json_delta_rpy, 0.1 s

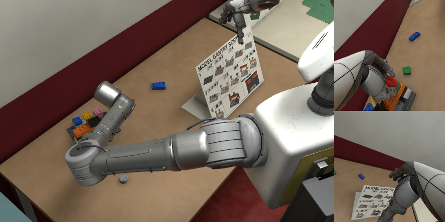R 561 -54 500, 0 0 -100, 100 0 0, 104, tips 9 -10 133, 25 112 135, 7 113 135, -11 113 131. L 671 347 123, 4 0 -100, -95 31 -4, 25, tips 15 -28 134, 28 -68 135, 7 -72 135, -11 -46 60. Base. Camera -386 624 1306, 61 -30 -74, -37 -93 7

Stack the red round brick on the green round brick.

{"right": {"position": {"x": -0.3, "y": 0.1, "z": 0.1}}, "left": {"position": {"x": -0.2, "y": 0.2, "z": 1.4}, "grip": 0.24, "thumb": {"thumb_x": -0.4, "thumb_y": 1.1, "thumb_z": -0.8}, "middle": {"middle_x": -1.5, "middle_y": -0.6, "middle_z": 0.3}}}
